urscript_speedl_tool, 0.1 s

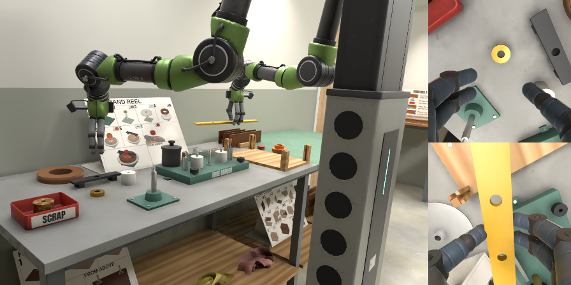R 99 198 1516, 0 100 0, 45 0 -89, 23, tips 0 -21 144, 12 20 146, -12 20 146. L -329 227 1001, 0 100 -1, -18 1 98, 50, tips 0 34 145, 12 -33 147, -12 -33 146. Base. Camera 380, 1 19 98, 100 -5 0

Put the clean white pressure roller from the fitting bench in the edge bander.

speedl(in_tool([0.000, 0.000, 0.000, 0.00, 0.00, 0.00]), a=5) # right
rq_move(238) # right
set_thumb([0.000, 0.000, 0.000]) # right
set_index([0.000, 0.000, 0.000]) # right
set_middle([0.000, 0.000, 0.000]) # right
speedl(in_tool([-0.142, 0.194, 0.004, -0.03, 0.00, 0.06]), a=5) # left
rq_move(153) # left
set_thumb([0.000, 0.000, 0.000]) # left
set_index([0.000, 0.000, 0.000]) # left
set_middle([0.000, 0.000, 0.000]) # left
set_base([0.000, 0.000, 0.00])
